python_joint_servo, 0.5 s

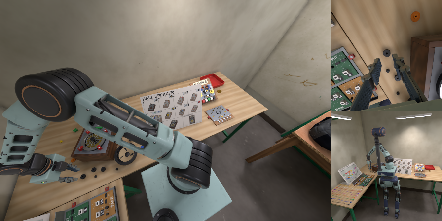R joints -46 52 28 88 -30 47 7, 267 503 891, 0 0 -100, 98 -20 0, 33. Torso joints 419. Base. Head -24 52. Camera -11 105 1548, 56 -25 -79, -41 -91 0
arm.servo_j([-0.804, 0.916, 0.486, 1.541, -0.531, 0.822, 0.130])
arm.gripper.move(0.033)
torso.move(0.419)
base.move(0.000, 0.000, 0.000)
head.move(-0.420, 0.909)

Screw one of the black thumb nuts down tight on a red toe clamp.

arm.servo_j([-0.814, 0.975, 0.471, 1.536, -0.572, 0.771, 0.084])
head.move(-0.419, 0.908)
